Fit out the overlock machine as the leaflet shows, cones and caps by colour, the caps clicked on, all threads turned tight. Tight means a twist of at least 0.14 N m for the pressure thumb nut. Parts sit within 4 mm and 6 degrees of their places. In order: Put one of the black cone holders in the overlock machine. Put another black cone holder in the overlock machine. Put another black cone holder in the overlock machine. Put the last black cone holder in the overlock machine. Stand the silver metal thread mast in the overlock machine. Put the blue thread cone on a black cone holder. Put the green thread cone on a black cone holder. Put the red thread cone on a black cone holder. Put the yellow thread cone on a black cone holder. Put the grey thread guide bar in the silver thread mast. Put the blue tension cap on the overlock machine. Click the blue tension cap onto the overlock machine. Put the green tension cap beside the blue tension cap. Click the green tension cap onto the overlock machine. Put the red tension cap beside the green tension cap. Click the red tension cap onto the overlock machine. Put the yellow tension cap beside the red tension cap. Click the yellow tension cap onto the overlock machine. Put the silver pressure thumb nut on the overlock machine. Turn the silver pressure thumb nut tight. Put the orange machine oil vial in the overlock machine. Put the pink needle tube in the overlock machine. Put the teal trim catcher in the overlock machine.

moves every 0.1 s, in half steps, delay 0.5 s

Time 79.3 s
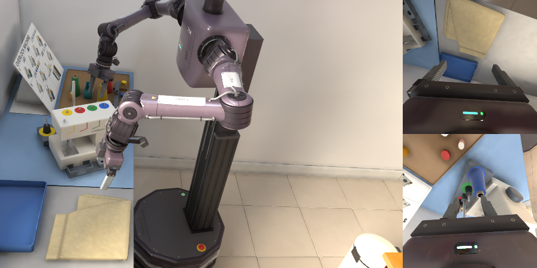C537 R425777657483594470587500451051e481694736 L461743494474597503527510404110e552662491

R445514586500520500500
R445514584500520500500
R448516582500520500500
R454512571502518500500
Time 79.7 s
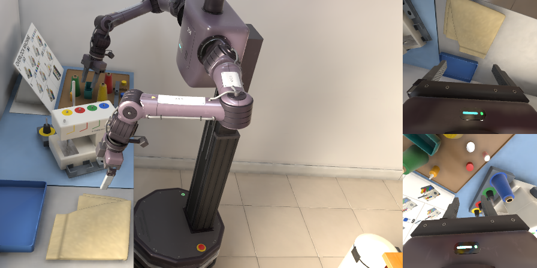C537 R412780676479594473578500438056e483691738 L461743494474597503527510404110e552662491

R464508555501514502500
R476506540500510502500
R486502525500506500500
R495500511
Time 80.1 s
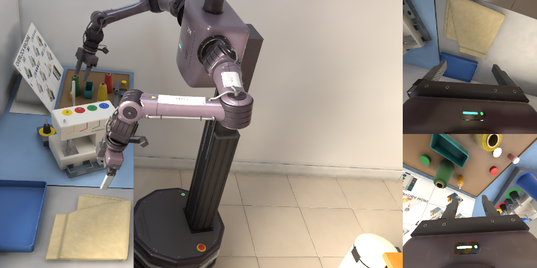C537 R399784695475594476568499427056e481692737 L461743494474597503527510404110e552662491

R501500504502502500500
hold
R502498500
hold
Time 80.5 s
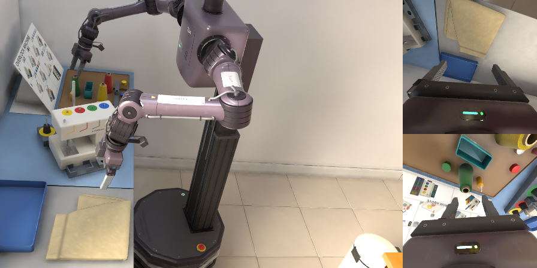C537 R392786706472594478560499420056e479694735 L461743494474597503527510404110e552662491

hold
R502498499
hold
R502496499
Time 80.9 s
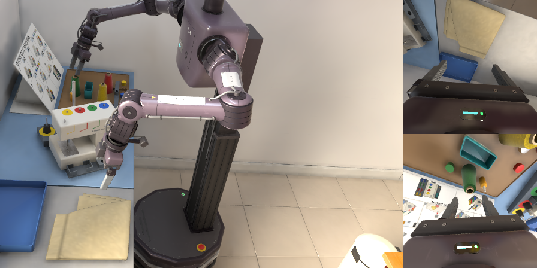C537 R391786707472594480559500420056e479694735 L461743494474597503527510404110e552662491

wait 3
R504512499
R504526499
R504540499e489514487
R502546499e488520483
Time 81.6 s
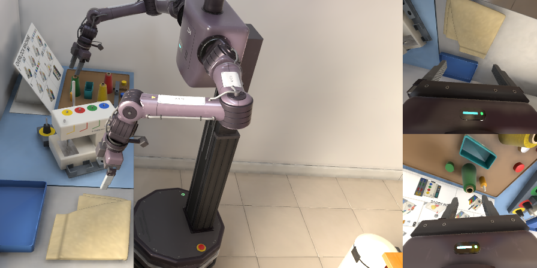C537 R391786707472594480559500420056e479694735 L461743494474597503527510404110e552662491

R502540500
R504532501
R504520501
R504512499
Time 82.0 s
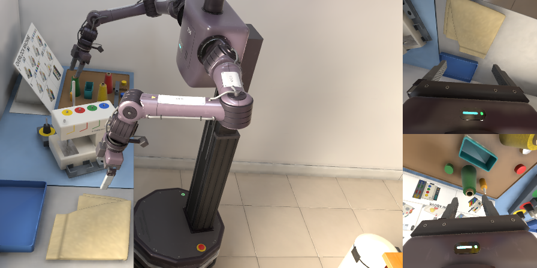C537 R391790707472594480559500420056e479696734 L461743494474597503527510404110e552662491

hold
R502500500
R502498500500500500460
R502498500500500500460
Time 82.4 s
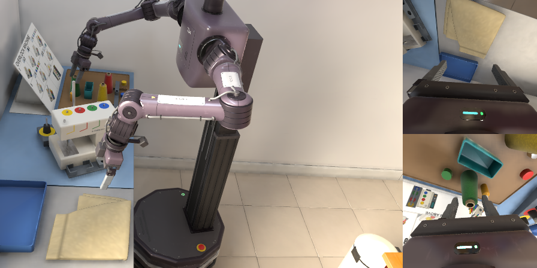C537 R391799707472594479559500420056e477700731 L461743494474597503527510404110e552662491

R502498500500500500460
hold
R502498499500500500460
R502498499500500500490
R502498499500500502490
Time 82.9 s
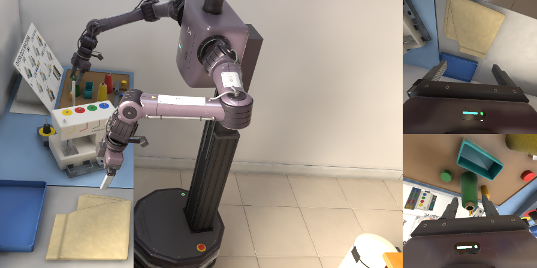C537 R391800707473594480559500420056e477700730 L461743494474597503527510404110e552662491

R502498500500500502490
hold
hold
hold
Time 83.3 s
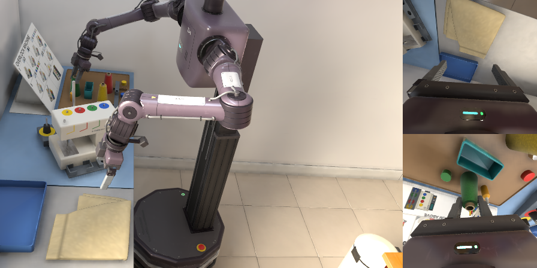C537 R391800707473594480559500420037e477700730 L461743494474597503527510404110e552662491

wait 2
R502482500500500500500
R502462499
R505434497
R509414490
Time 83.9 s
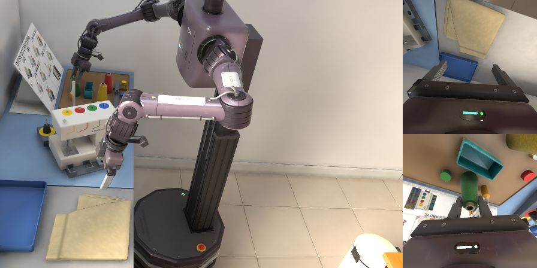C537 R391800707472594479559500420037e477700730 L461743494474597503527510404110e552662491

R512406474
R519412455
R526436432
R533462413
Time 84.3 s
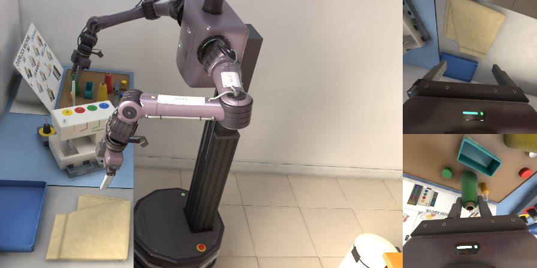C537 R391794706472594479559500420037e478698732 L460743494474597503527510404110e552662491

R535476404
R538480402
R538482400
R540484403
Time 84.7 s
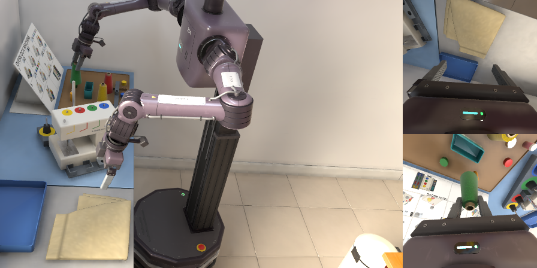C537 R395774697472594480559500420037e481689738 L461743494474597503527510404110e552662491

R540484403
R538484402e467534459
R538490402
R537496406
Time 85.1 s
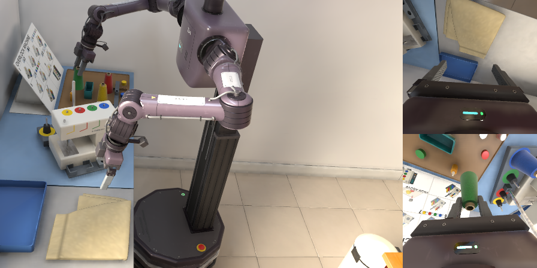C537 R403770675472594480559500419037e479692736 L461743494474597503527510404110e552662491

R533504422
R525510438
R518510457
R512506474
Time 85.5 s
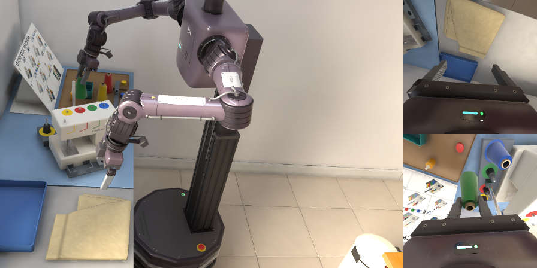C537 R410767656472594480559500420037e475698730 L461743494474597503527510404110e552662491

R507502489
hold
hold
hold
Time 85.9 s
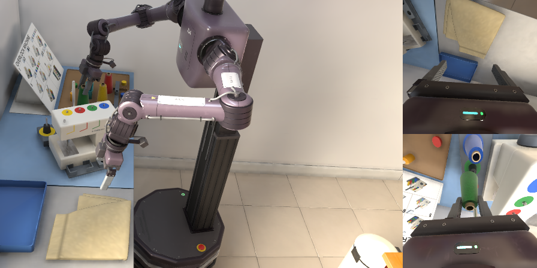C537 R416768639472594480560500420037e469706720 L461743494474597503527510404110e552662491

hold
R501500504
hold
R501500504
hold
R501498502
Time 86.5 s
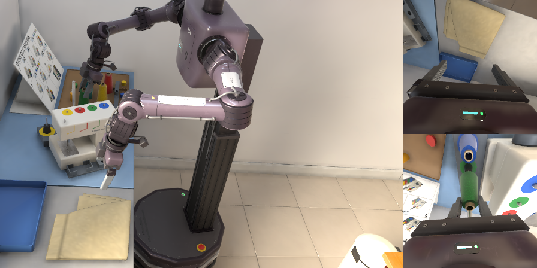C537 R417769636472594480559500420037e468708718 L461743494474597503527510404110e552662491

hold
R502504500
R504518501
R504536501
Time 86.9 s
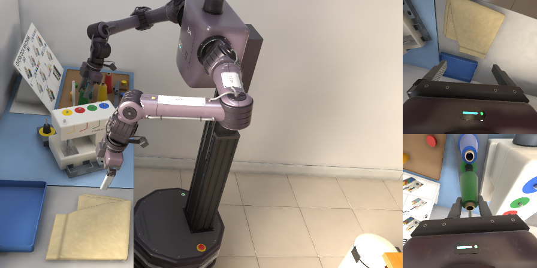C537 R416769637472594480559500420037e469707718 L461743494474597503527510404110e552662491

R504552501
R503560503
R501560502
R501550502
R501534502
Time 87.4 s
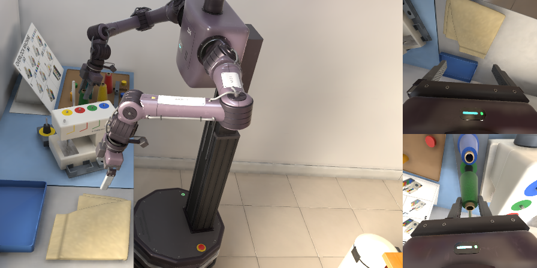C537 R417772636472594480559500420037e469708718 L461743494474597503527510404110e552662491

R501520502
R504512501
R504508501500500500515
R501502502
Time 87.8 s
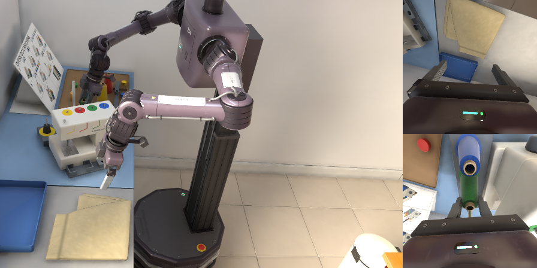C537 R417786637472594480559500420037e472711717 L461743494474597503527510404110e552662491

hold
hold
hold
hold
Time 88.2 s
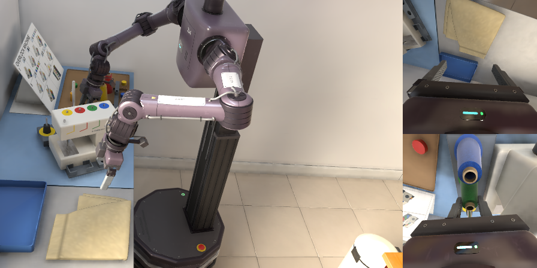C537 R417790636472594480559500420037e473713717 L461743494474597503527510404110e552662491

hold
hold
R501478502
R503456507500498500500
